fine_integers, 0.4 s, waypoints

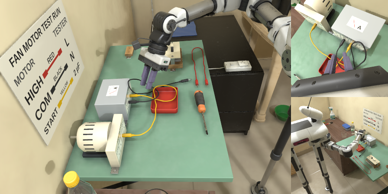R 715 -59 961, 34 37 -87, 72 -69 -1, 22. Base. Camera 573 607 1485, 17 -74 -65, -99 -12 -11
71539,-5897,96079,-26187,-11205,-6966,2172,0,0,0

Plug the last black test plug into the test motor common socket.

68581,-8827,96186,-20546,-18396,-5154,2172,6,6,1
